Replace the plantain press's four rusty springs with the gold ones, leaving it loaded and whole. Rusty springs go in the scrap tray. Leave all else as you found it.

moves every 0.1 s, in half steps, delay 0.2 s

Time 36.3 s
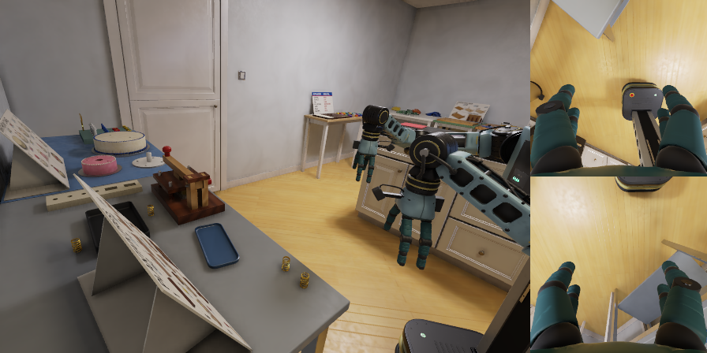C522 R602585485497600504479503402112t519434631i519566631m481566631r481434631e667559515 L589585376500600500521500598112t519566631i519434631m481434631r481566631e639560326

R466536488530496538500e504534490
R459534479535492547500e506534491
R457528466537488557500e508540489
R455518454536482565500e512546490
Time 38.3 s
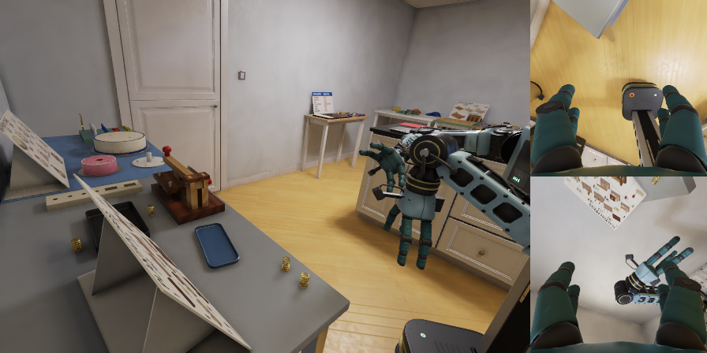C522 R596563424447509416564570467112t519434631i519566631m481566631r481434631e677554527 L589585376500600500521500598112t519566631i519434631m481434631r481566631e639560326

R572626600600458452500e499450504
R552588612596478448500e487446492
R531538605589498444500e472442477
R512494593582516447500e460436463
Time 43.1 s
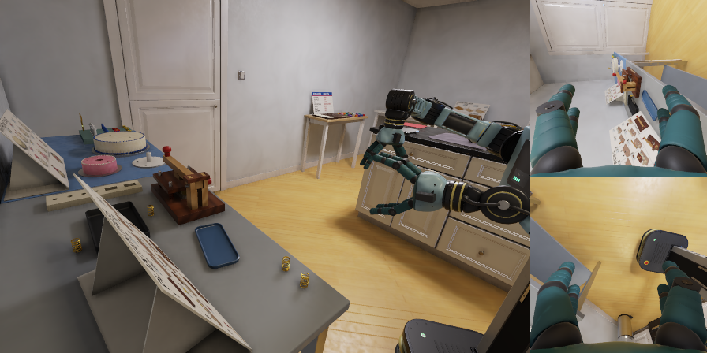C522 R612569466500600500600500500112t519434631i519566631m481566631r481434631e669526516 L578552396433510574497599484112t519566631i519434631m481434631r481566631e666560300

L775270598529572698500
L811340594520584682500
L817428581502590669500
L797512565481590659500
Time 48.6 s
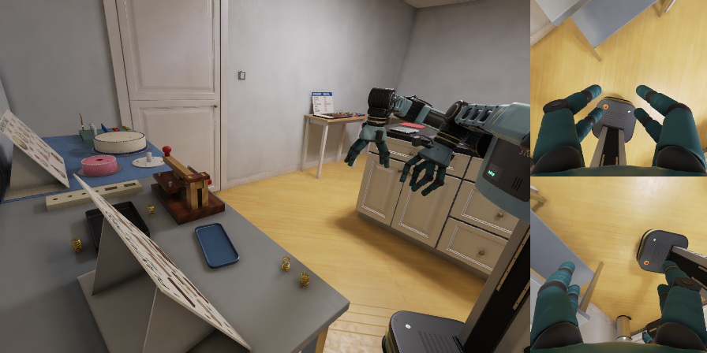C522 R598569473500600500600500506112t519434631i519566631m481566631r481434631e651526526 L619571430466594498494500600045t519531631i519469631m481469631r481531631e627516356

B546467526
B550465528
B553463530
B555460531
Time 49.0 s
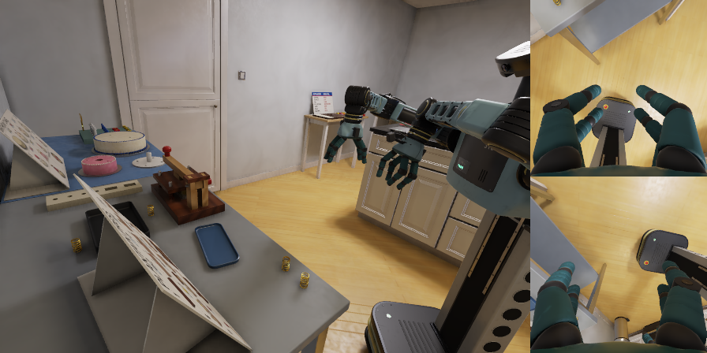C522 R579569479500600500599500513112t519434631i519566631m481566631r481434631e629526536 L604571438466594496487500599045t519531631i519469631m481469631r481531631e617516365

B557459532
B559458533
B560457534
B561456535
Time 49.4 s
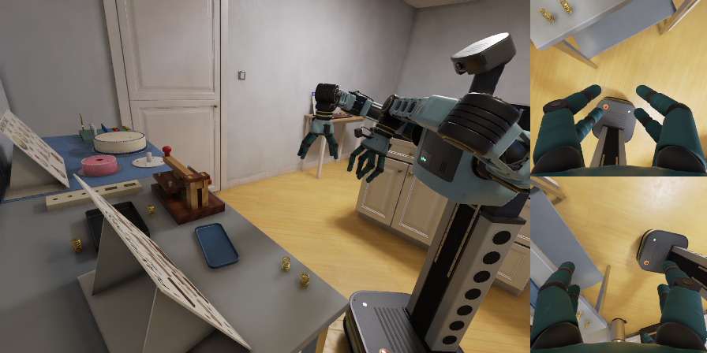C522 R554569486500600500598500522112t519434631i519566631m481566631r481434631e599526547 L582571448467594493479500598045t519531631i519469631m481469631r481531631e602516375

B562456535
B563455535
B563455535
B563456535
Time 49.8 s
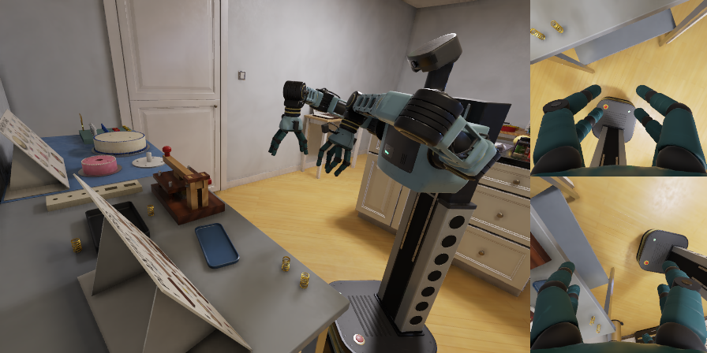C522 R523569492500600500595500533112t519434631i519566631m481566631r481434631e556526559 L555571457468594489468500595045t519531631i519469631m481469631r481531631e580516388

B562456535
B561457534
B559458534
B558459533
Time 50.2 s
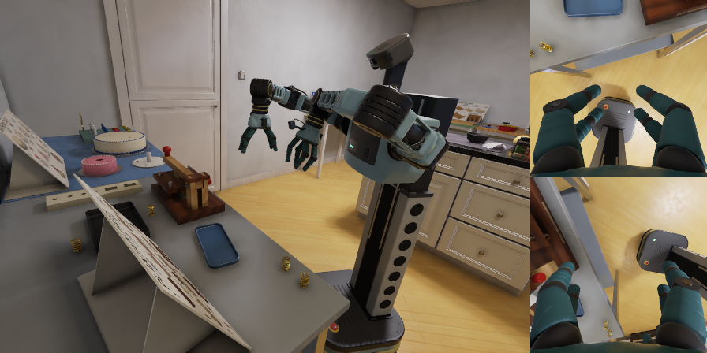C522 R493569494500600500591500542112t519434631i519566631m481566631r481434631e519526563 L529571462469594486458500591045t519531631i519469631m481469631r481531631e562516397

B556460531
B553462529
B550464528
B547466527
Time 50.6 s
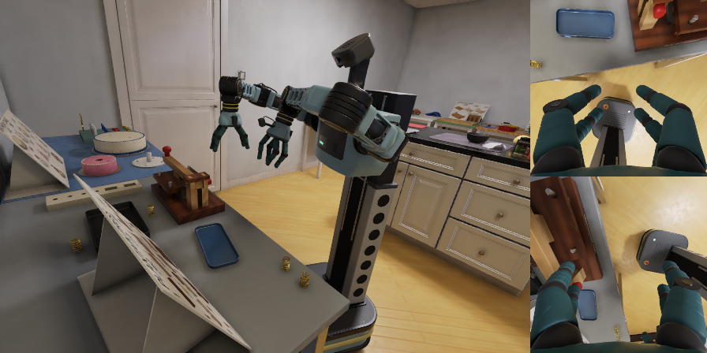C522 R466569493500600500586500550112t519434631i519566631m481566631r481434631e487526565 L505571465470594483450500586045t519531631i519469631m481469631r481531631e544516402

B544468525
B540471523
B536473521
B532476518
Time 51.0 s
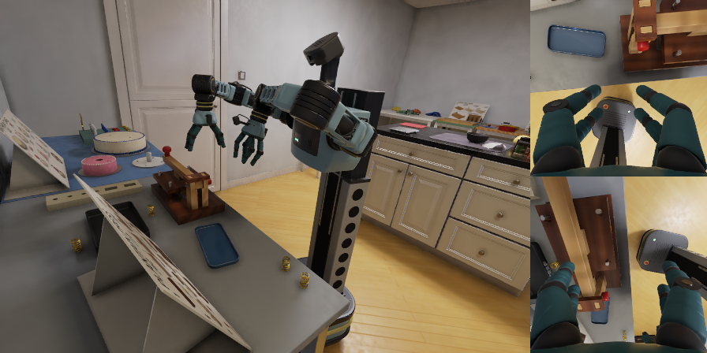C522 R447569491500600500583500556112t519434631i519566631m481566631r481434631e466526564 L487571465472594481444500583045t519531631i519469631m481469631r481531631e533516405

B529479516
B524483514
B519486511
R504498499 B515489508
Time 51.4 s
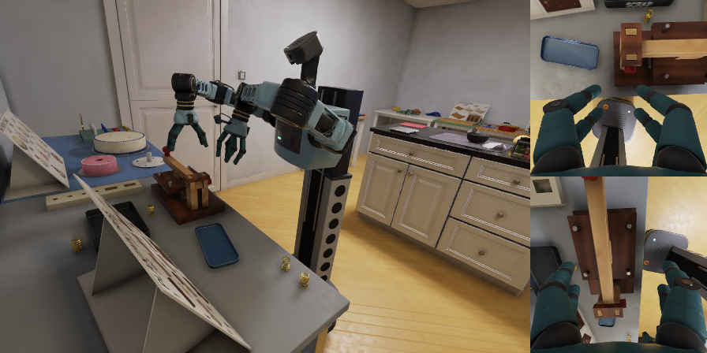C522 R432569488500600500579500561112t519434631i519566631m481566631r481434631e447526562 L473571465473594479440500580045t519531631i519469631m481469631r481531631e522516407

B511492506
B505496503
hold
hold
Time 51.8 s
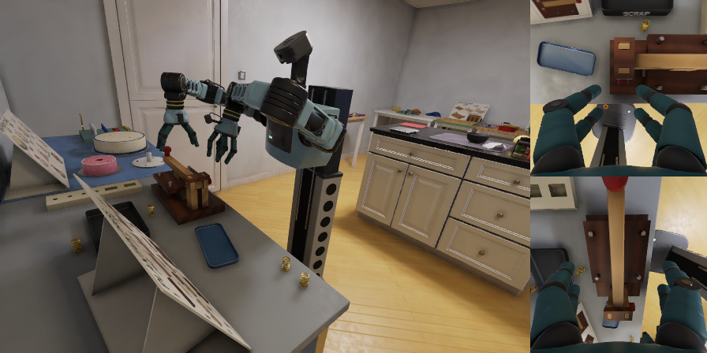C522 R424569486500600500578500563112t519434631i519566631m481566631r481434631e437526561 L466571464473594479437500578045t519531631i519469631m481469631r481531631e516516408

hold
hold
hold
hold
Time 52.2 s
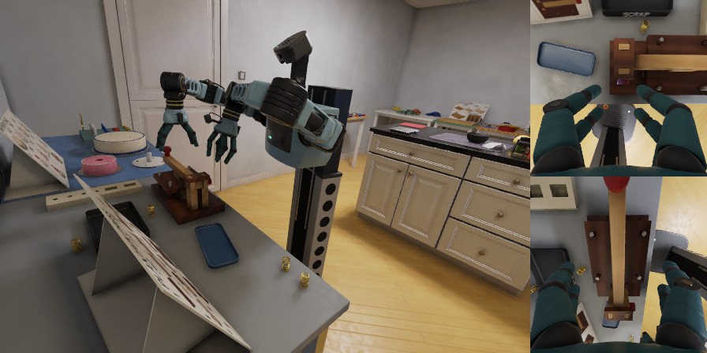C522 R424569486500600500578500563112t519434631i519566631m481566631r481434631e437526561 L466571464473594479437500578045t519531631i519469631m481469631r481531631e516516408

hold
hold
R497534508t500512500i500488500m500488500r500512500 L497534508
R489566514 L489566514
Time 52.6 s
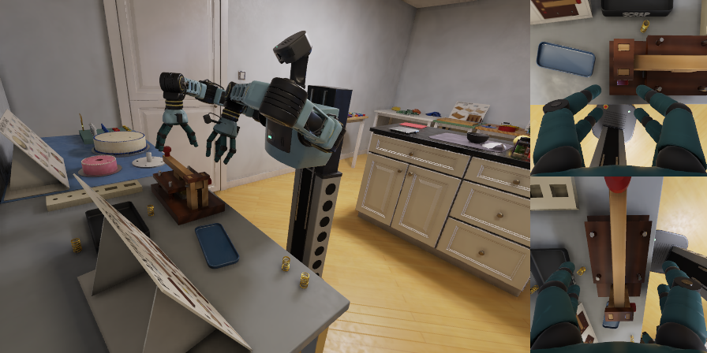C522 R424569486500600500578500563112t519434631i519566631m481566631r481434631e437526561 L466571464473594479437500578045t519531631i519469631m481469631r481531631e516516408

R489578514t500511500i500489500m500489500r500511500 L489578516
R494564509t500511499i500490499m500490499r500510499 L492564511
R499538504500500502500t500511500i500489500m500489500r500511500 L499538504
R504518501t500511500i500489500m500489500r500511500 L504518501
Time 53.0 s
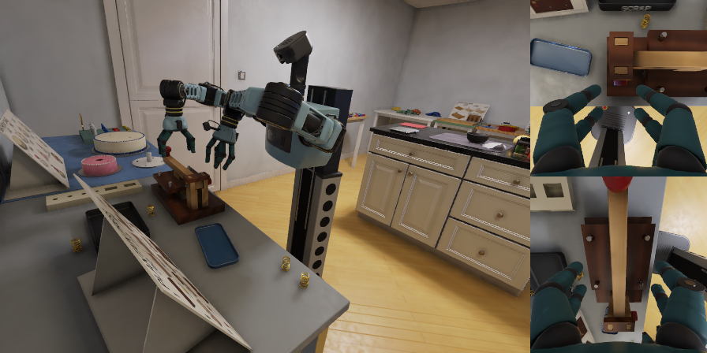C522 R423577488501600500578499563093t519446631i519555632m481555632r481445631e436530563 L465579465474594478437500578045t519531631i519469631m481469631r481531631e513519409

Rt500512500i500488500m500488500r500512500
Rt500512500i500489500m500489500r500511500
Rt500511500i500489500m500489500r500511500
Rt500505500i500490500m500490500r500510500
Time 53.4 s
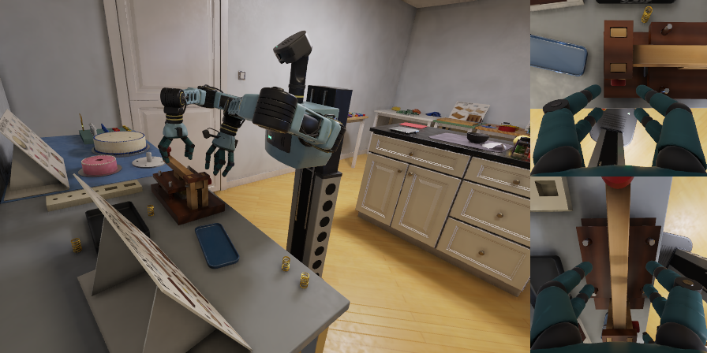C522 R422582488500600500578500563067t519459631i519543631m481543631r481457631e436532563 L464584466473594479437500578045t519531631i519469631m481469631r481531631e512521410

Rt500504500i500495500m500495500r500505500
Rt500501500i500499500m500499500r500501500
Rt500506499i500493499m500493499r500507499 L502498498
R502498498t500501500i500499500m500499500r500501500
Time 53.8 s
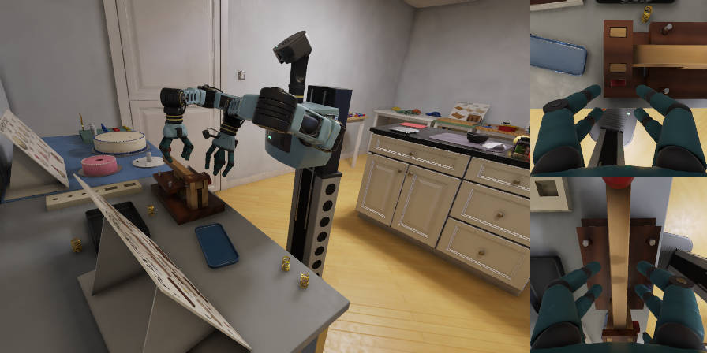C522 R422582488500600500578500563045t519470631i519531631m481531631r481469631e436532563 L464584466473594479437500578045t519531631i519469631m481469631r481531631e512521409

Rt500505499i500493499m500493499r500507499
Rt500498500i500501500m500501500r500499500
Ri500501500m500501500r500499500
hold
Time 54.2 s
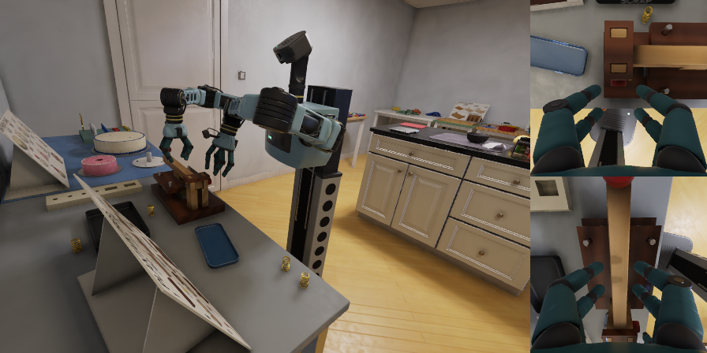C522 R422582488500600500578500563037t519474631i519527631m481527631r481473631e436532563 L464584466473594479437500578045t519531631i519469631m481469631r481531631e512521409

hold
R504508501 L500508500
R504520503 L498520498
R504538503 L495538493500498500500
R502550502 L491550490
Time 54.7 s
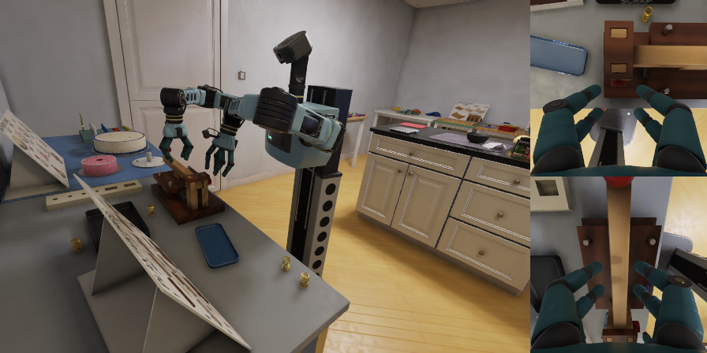C522 R422583488500600500578500563041t519471631i519529631m481529631r481471631e436532563 L464584466473594479437500578045t519531631i519469631m481469631r481531631e512522409

R504550503 L491550490
R502540500 L493540493
R504524501 L498524498
R502510500500500500500
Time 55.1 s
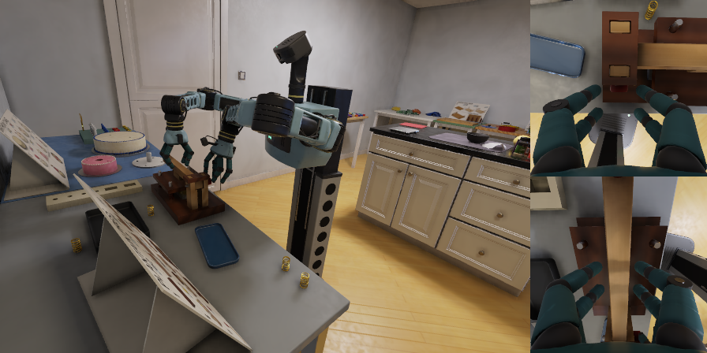C522 R422589488500600500578500563042t519471631i519529631m481529631r481471631e435535564 L463591464474594478437500577045t519531631i519469631m481469631r481531631e511525409

hold
hold
hold
Rt500505500i500494500m500494500r500506500 Lt500494500i500506500m500506500r500494500
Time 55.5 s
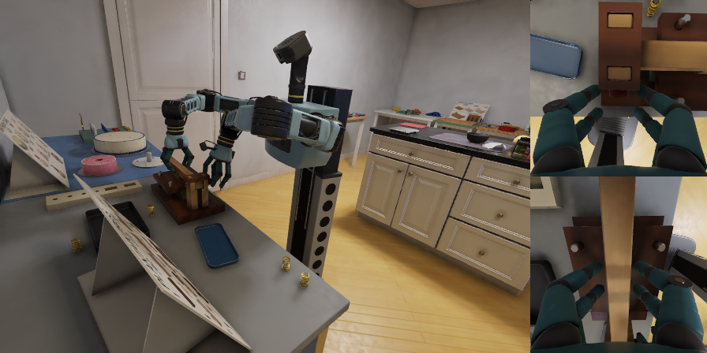C522 R422592488500600500578500563042t519471631i519529631m481529631r481471631e435536564 L462594464474594478437500577045t519531631i519469631m481469631r481531631e510526409

Rt500503500i500497500m500497500r500503500 Lt500488500i500512500m500512500r500488500
Rt500508498i500486497m500486497r500514497 Lt500488500i500512500m500512500r500488500
Rt500504500i500495500m500495500r500505500 Lt500497500i500502500m500502500r500498500
Rt500504500i500496500m500496500r500504500 Lt500494498i500510497m500510497r500490497
Rt500500501i500497500m500497500r500504500 Lt500486495i500521492m500521492r500479492
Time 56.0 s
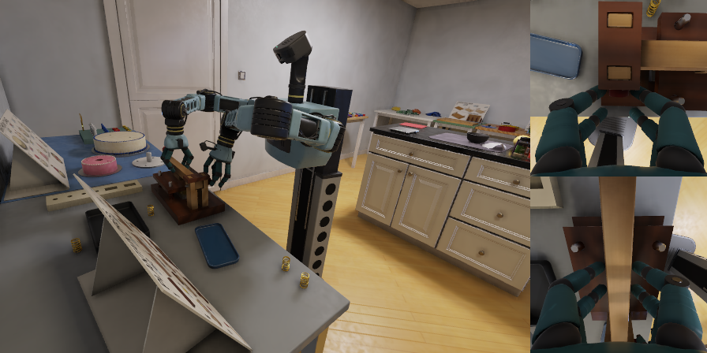C522 R422592488500600500578500563032t519475630i519524631m481524631r481476631e435536564 L462594464474594478437500577026t519521631i519478631m481478631r481522631e510526409

Rt500509497i500484494m500484494r500517494 Lt500479491i500532485m500531485r500469485
Rt500516494i500473488m500473488r500527488 Lt500480491
Rt500519492i500470485m500470485r500531485 Lt500480492m500516492r500484492
Ri500471486 Lt500481493i500529486m500514493r500486493
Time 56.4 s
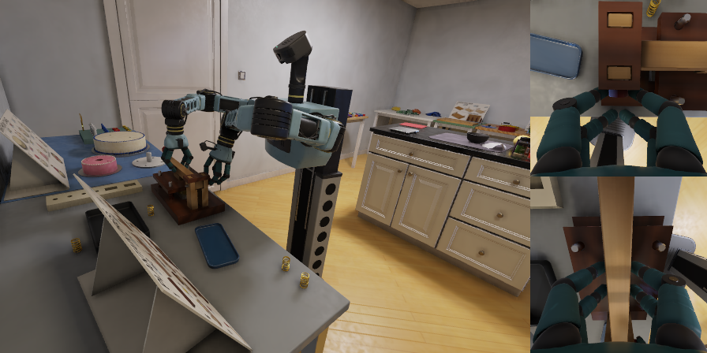C522 R422592488500600500578500563026t519478630i519520631m481521631r481479631e435536564 L462594464474594478437500577020t519518630i519482630m481494626r481506626e510526409

Rt500517493m500471486 Lt500482493i500528487m500513494r500487494
Lt500483494i500527488m500512494r500488494
Lt500485494i500525489m500510495r500490495
L507500505t500486495i500524490m500509496r500491496
L516500511t500487495i500522491m500507496r500493496
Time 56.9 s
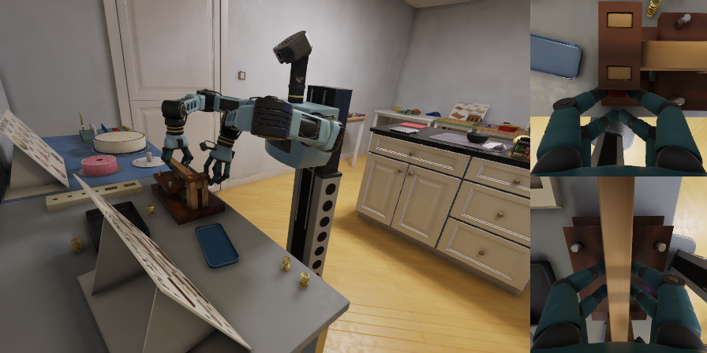C522 R422592488500600500578500563024t519480630i519519630m481520630r481480630e435536564 L462594464474594478437500577020t519517630i519481631m481494627r481506626e510526409

L529498521t500488496i500521492m500506497r500494497
L541498531t500489496i500520492m500505497r500495497
L548498539i500519493m500505498r500495498
L550498539t500490497m500504498r500496498e486486522
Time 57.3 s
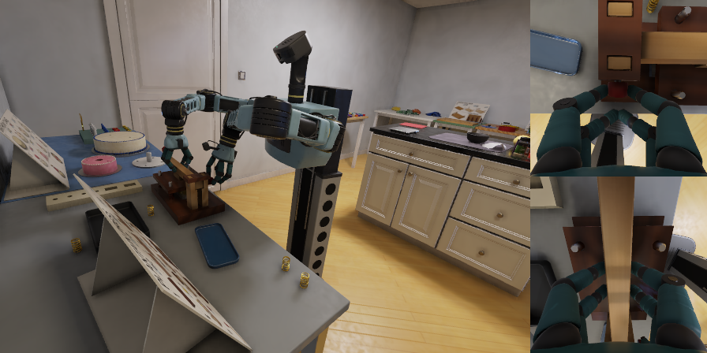C522 R422592488500600500578500563024t519480630i519519630m481520630r481480630e435536564 L466594467473594478437500577020t519517630i519481631m481494627r481506627e509526410

L543500534e486490520
L532500524
R504496501 L520500514i500518493
hold
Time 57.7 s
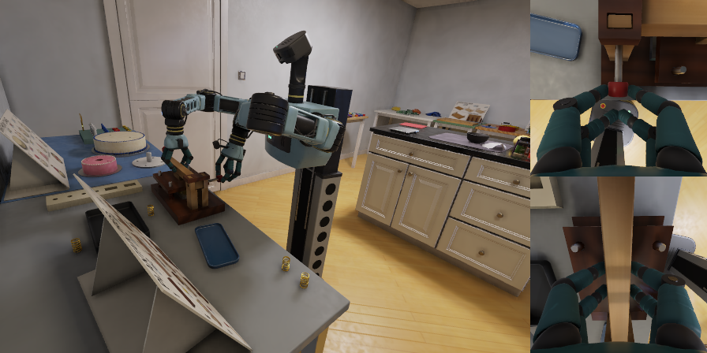C522 R422592488500600500578500563024t519480630i519519630m481520630r481480630e435536564 L472594472473594478437500577020t519517630i519481631m481494627r481506627e507524412

Li500517494m500503499r500497499
R502496500 Lt500490497
hold
Lt500491497m500503499r500497499
hold
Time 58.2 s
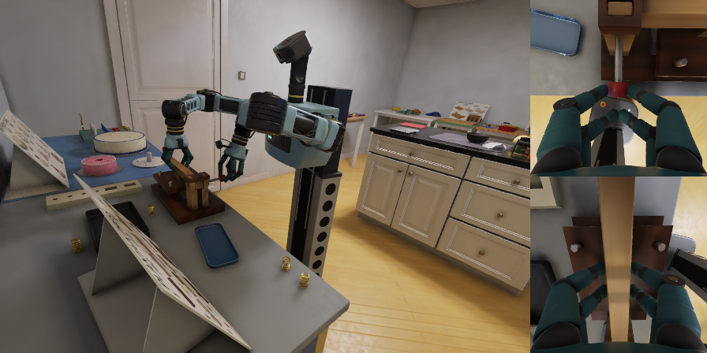C522 R423592488500600500578500563024t519480630i519519630m481520630r481480630e435536564 L474594473473594478437500577020t519517631i519481631m481493627r481507627e507524413

Li500516494m500502499r500498499
R499498504 Lt500492497i500515494m500501499r500499499
R494498511 Li500515495
R483496526
R471496540 Lt500491497i500517494m500503499r500497499
R461496552 L498498498t500490497i500519493m500505498r500495498
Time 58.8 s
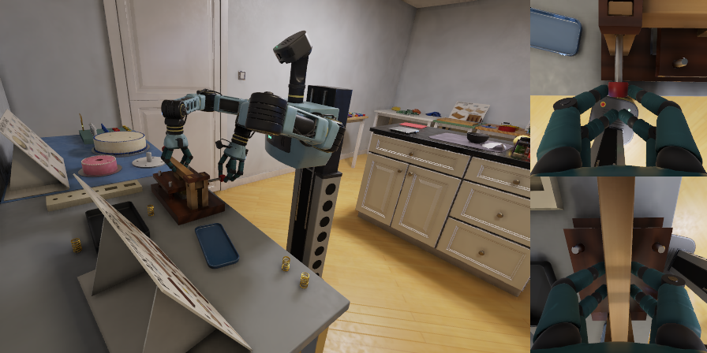C522 R422592489500600500578500563024t519480630i519519630m481520630r481480630e435536564 L474594473474594479437500577021t519518630i519481631m481493627r481507627e507524413

R458494558 L491498492t500489497
R459488560 L479498482
R466478559 L465500470i500518493m500504498r500496498
R475470552 L454500460t500490497i500517494m500503499r500497499
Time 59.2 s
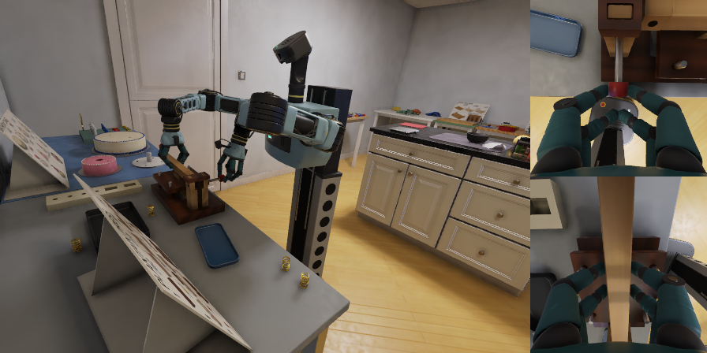C522 R414592498500600500578500563024t519480630i519519630m481520630r481480630e436537572 L472594472474594478437500577020t519517631i519481631m481494627r481506627e507524413

R483470540 L451500457t500491497i500516494m500501499r500499499
R491478527 L456498462t500492497i500514495m500501500
L470498473m500499500r500501500
R501494506 L483498483
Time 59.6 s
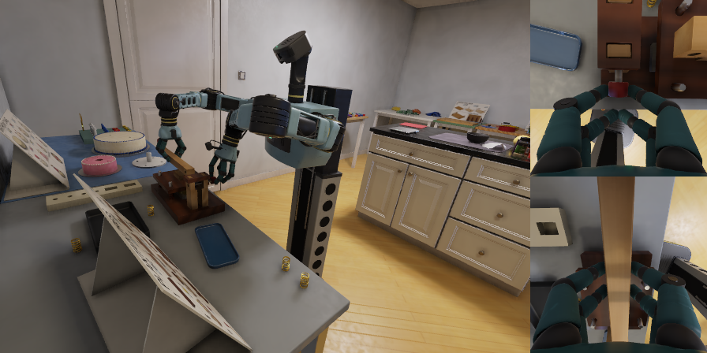C522 R411588505500600500578500563024t519480630i519519630m481520630r481480630e437536577 L465594467474594479437500577020t519518631i519481631m481493627r481507627e509525410

Li500515495m500501500r500499500
Lt500491497i500517494m500504499r500497499
Lt500490496i500518493m500505498r500495498
Lm500504498r500496498
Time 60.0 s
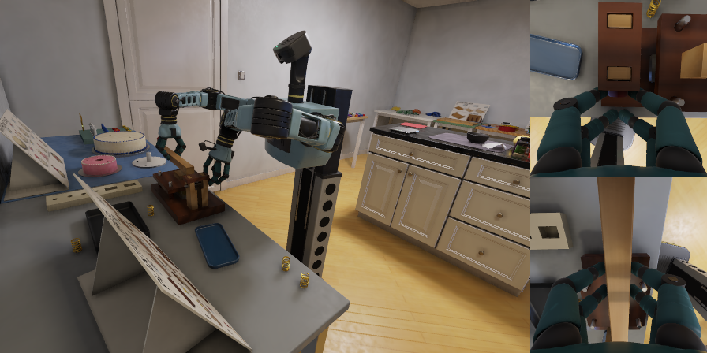C522 R410587507500600500578500563024t519480630i519519630m481520630r481480630e437536578 L462594464474594478437500577020t519518631i519481631m481493627r481507627e510526409

Lt500491497i500517494m500503499r500497499
Lm500502499
hold
R500498500500498500500 Lt500493498i500514495
R489498506500494500500 Lt500497500i500505499m500501500r500499500
R473498514500486500500 Lt500501500i500499500m500499500r500501500
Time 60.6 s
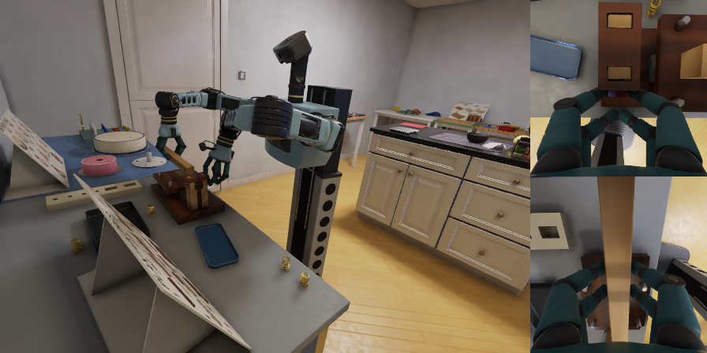C522 R410587507500600500578500563024t519480630i519519630m481520630r481480630e437536578 L462594464474594478437500577020t519518630i519481631m481493627r481507627e510526409

R449500528500474500500 L502498500t500503500i500497500m500497500r500503500
R426500540500462500500 L504494501t500505499i500495499m500495500r500505500
R410502550500454500500 L508478503t500514500i500487500m500481503r500518503
R404502552500452502500 L511460508500502500500t500510500i500490500m500481503r500519503
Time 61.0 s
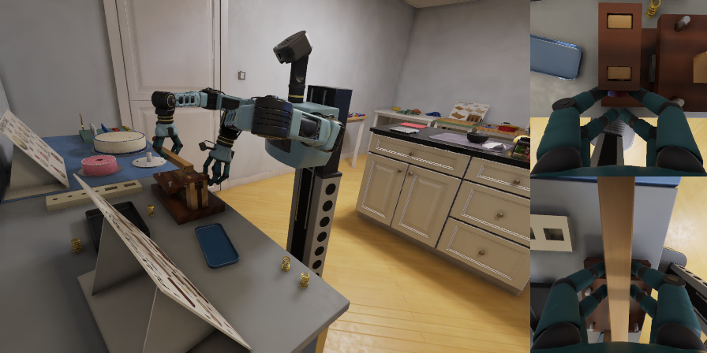C522 R405587509501600500571500570023t519480629i519519630m481520630r481480630e437536578 L462594464474594478437500577025t519520631i519479631m481492627r481509627e510526409

R404504551500452502500 L508436514498508498500i500494500m500483502r500517502
R408508549500450502500 L501422518499518496500m500490501r500510501
R420520543500450502500 L484428524499536492500
R431534537500450502500 L465444524498552487500r500503501
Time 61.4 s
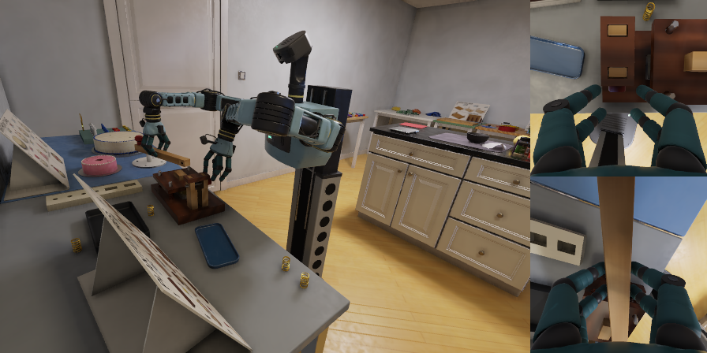C522 R389588517501600500550500587023t519480629i519519630m481520630r481480630e437537577 L463587465473594479438500579046t519531631i519469631m481473630r481527630e511524409

R447552527499450504500 L451466526499564484500
R462568522499450504500 L443480527499570482500
R478584512499452504500 L440494528499572482500
R490596509502454502500 L440504528499574484500
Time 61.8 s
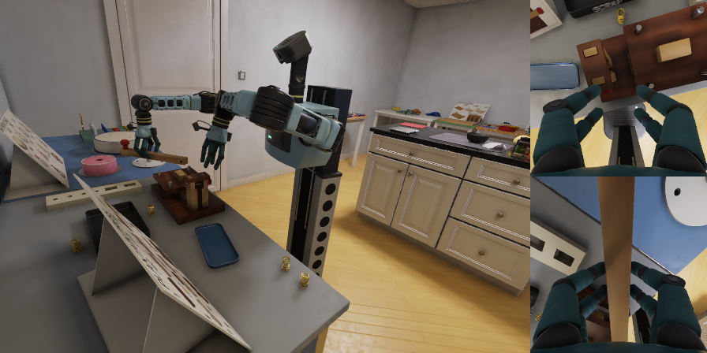C522 R377595523501600500524500597023t519480629i519519630m481520630r481480630e436540573 L457578469476596485464505593046t519531631i519469631m481470631r481531631e510521411

R500602502502464502500 L438514528499574484500
R502596500500474502500 L438520528499574484500
R504574499 L436524528499574484500
R504546501e498514489 L436526528499574484500
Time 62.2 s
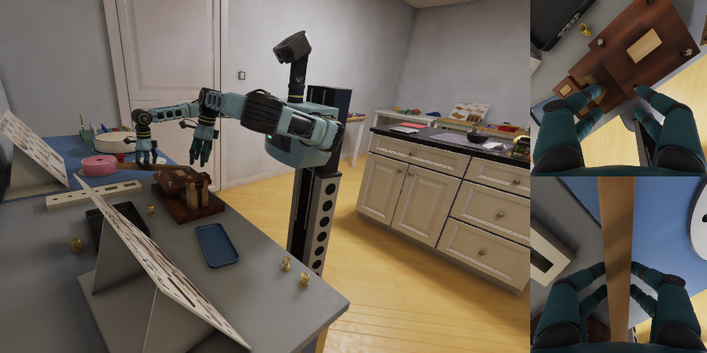C522 R375611524501600500500500600023t519480629i519519630m481520630r481480630e435546571 L446579474482598493505508600046t519531631i519469631m481470631r481531631e504524417

R504520499 L438528530501574484500
L438530530500572486500
L442532529500570486500
L447538525498564487500
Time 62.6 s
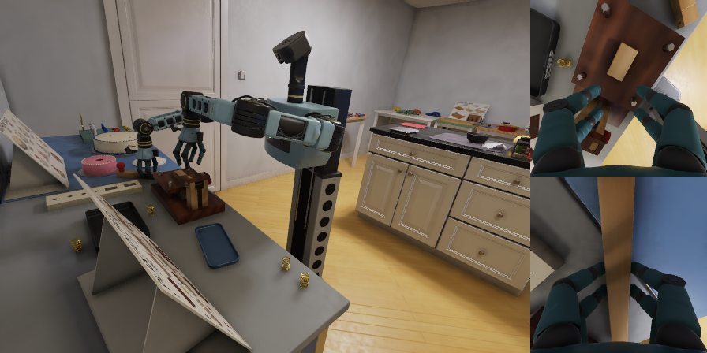C522 R375619524500600500496500600023t519480629i519519630m481520630r481480630e435549570 L434584480493600499550505586046t519531631i519469631m481470631r481531631e495531428

Rt500516494r500530485 L458550519498550489500
L469560513499536494500
L485560506498520498500
L494550501
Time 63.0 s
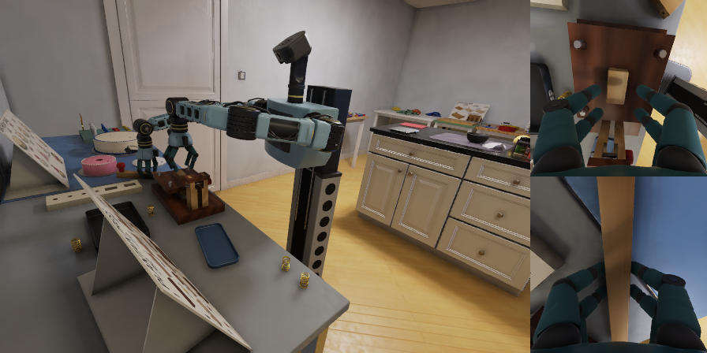C522 R375619524500600500496500600023t519480630i519519630m481520630r481480630e435549570 L427590484500600500573500568046t519531631i519469631m481469631r481531631e491535438

L500532500
L502514498
hold
hold
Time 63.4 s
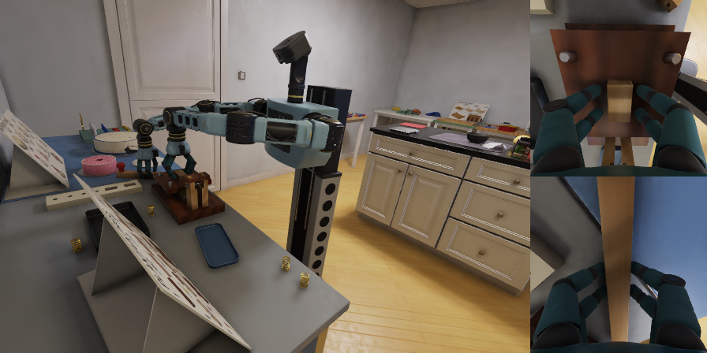C522 R375619524500600500496500600024t519480630i519519630m481520630r481480630e435549570 L425598484501600499577500563046t519531631i519469631m481469631r481531631e490540442

L504500499
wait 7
L504498499
hold
hold
R504498501t500512496i500477490m500477490r500523490 Lt500495500i500506500m500505500r500494500
Rt500504499i500492498m500492498r500508498 Lt500489500i500512500m500511500r500488500
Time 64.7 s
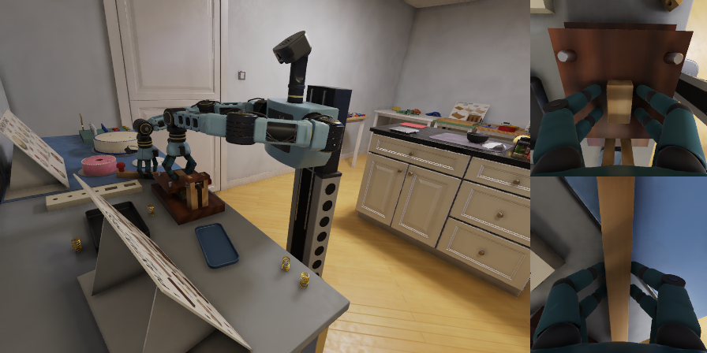C522 R375619524500600500496500600024t519480630i519519630m481520630r481480630e435549570 L425598484500600499577500564046t519531631i519469631m481469631r481531631e490540442

Rt500499500i500501500m500501500r500499500 Lt500488500i500512500m500512500r500488500
Rt500497500i500503500m500503500r500497500 Lt500497500i500505499m500505499r500494499
Rt500496500i500505500m500505500r500496500 Lt500492497i500514495m500514495r500485495
Rt500494500i500508500m500507500r500493500 Lt500483493i500527488m500527488r500473488
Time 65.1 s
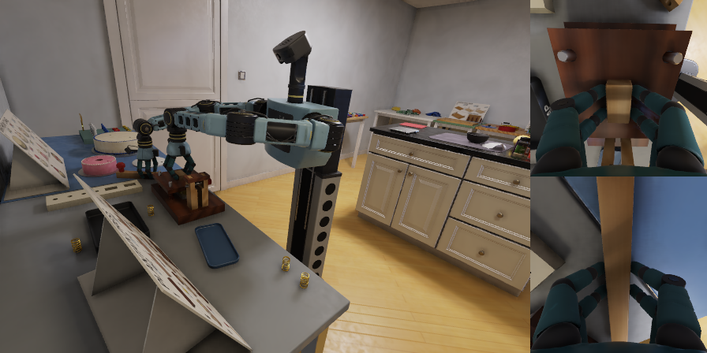C522 R375619524500600500496500600027t519478630i519521631m481521630r481478631e435549570 L426598484500600499577500563029t519522631i519478631m481477631r481523632e490540442

Rt500495501 Lt500479491i500532484m500532485r500468484
Rt500497501r500496500 Lm500531485
hold
hold
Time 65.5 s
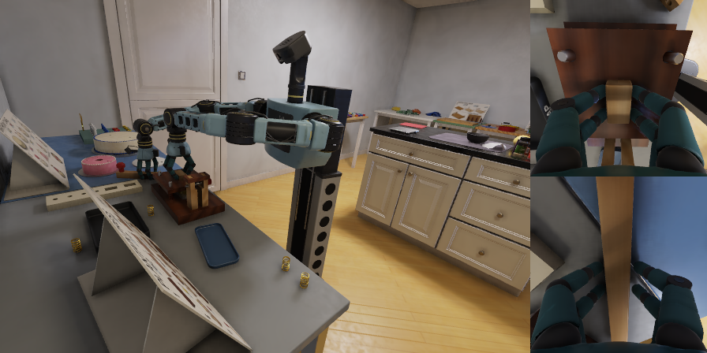C522 R375619524500600500496500600041t519471631i519529631m481528631r481471631e435549570 L425598484500600499577500563026t519521630i519479630m481479630r481521631e490540442

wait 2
L504496499
R502488498 L504488499
R502474498 L504474499
R504454499 L504454499
R504438501 L504440499
R504440501 L504438501
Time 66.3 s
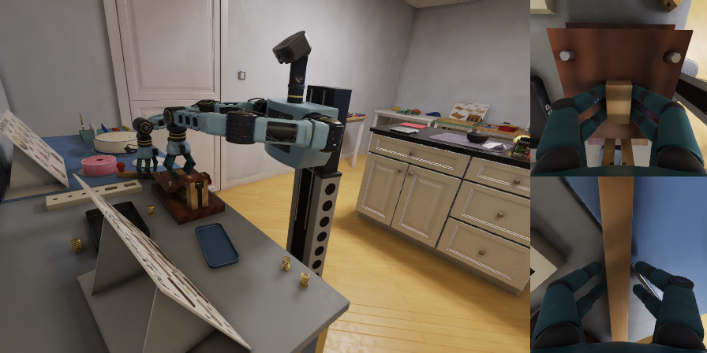C522 R375617524500600500496500600042t519471631i519529631m481529631r481471631e435549570 L425596484500600499577500563026t519521630i519479630m481479630r481521631e490539442

R504450501 L504450501
R504470499 L502468500
L502484498
hold
